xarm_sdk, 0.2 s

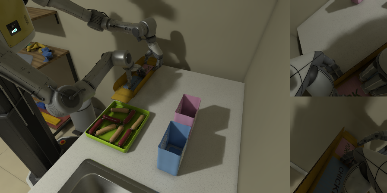R 572 103 9, 4 -2 -100, 52 85 0, 104, tips 8 -19 127, 25 123 128, 7 124 127, -11 123 126. L 676 188 64, -32 20 -93, -79 48 38, 45, tips 13 -19 134, 26 -80 136, 7 -80 136, -12 -83 131. Base. Camera 575 -757 607, 5 77 -64, 100 -8 -1
right.set_servo_cartesian([571.9, 102.9, 9.2, 179.9, 2.6, 148.4])
right.set_gripper_position(850)
right.move_thumb(7.8, -19.5, 127.2)
right.move_index(24.8, 122.9, 128.1)
right.move_middle(7.1, 123.6, 126.5)
right.move_ring(-11.0, 122.8, 125.9)
left.set_servo_cartesian([675.8, 187.5, 64.1, 157.8, 0.1, -121.2])
left.set_gripper_position(370)
left.move_thumb(13.3, -18.6, 134.1)
left.move_index(25.5, -80.2, 135.6)
left.move_middle(7.3, -79.7, 135.6)
left.move_ring(-11.6, -83.3, 130.9)
base.move(0.0, 0.0, 0.0)

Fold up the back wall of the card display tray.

right.set_servo_cartesian([571.1, 98.4, -12.8, 181.4, 2.2, 147.9])
right.move_thumb(7.8, -2.5, 132.1)
right.move_index(24.6, 114.2, 131.2)
right.move_middle(6.9, 120.9, 128.5)
right.move_ring(-11.1, 123.0, 125.8)
left.set_servo_cartesian([695.0, 186.8, 83.4, 166.1, 0.3, -120.2])
left.set_gripper_position(386)
left.move_thumb(13.3, -16.6, 134.0)
left.move_index(25.5, -82.1, 135.6)
left.move_middle(6.3, -80.7, 135.6)
left.move_ring(-11.6, -85.3, 130.9)
base.move(0.2, 0.0, 0.0)
